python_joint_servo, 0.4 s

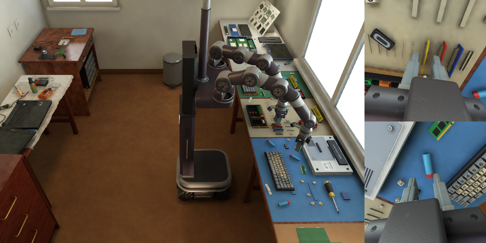R joints 22 64 26 48 1 42 22, 536 -379 95, 0 1 -100, -70 -72 -1, 31. L joints -31 87 -8 67 0 34 31, 490 -70 38, -1 0 -100, 0 -100 0, 25. Torso joints 800. Base. Camera -216 -1641 1435, 1 75 -66, 100 -2 0
right.servo_j([0.382, 1.123, 0.447, 0.831, 0.009, 0.737, 0.382])
right.gripper.move(0.031)
left.servo_j([-0.540, 1.517, -0.135, 1.166, 0.005, 0.600, 0.538])
left.gripper.move(0.025)
torso.move(0.800)
base.move(0.000, 0.000, 0.000)

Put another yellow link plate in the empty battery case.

left.servo_j([-0.541, 1.535, -0.133, 1.150, 0.001, 0.593, 0.542])
